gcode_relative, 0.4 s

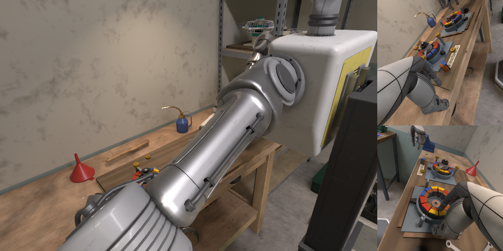R 449 -27 109, -26 9 -96, 36 93 0, 21, tips 14 24 134, 16 77 135, 7 47 80, -11 44 71. L 309 487 94, 0 0 -100, -74 68 0, 22, tips 14 -24 134, 16 -78 135, 7 -46 80, -11 -43 71. Base. Camera -173 654 709, 67 -58 -47, -67 -74 -4

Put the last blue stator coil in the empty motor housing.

T1 G91 G1 X4.0 Y-90.0 Z17.8 A-1.4 B-3.2 C-13.0 S21.1
T2 G91 G1 X16.3 Y-23.3 Z4.7 A0.1 B-0.1 C-18.3 S21.8
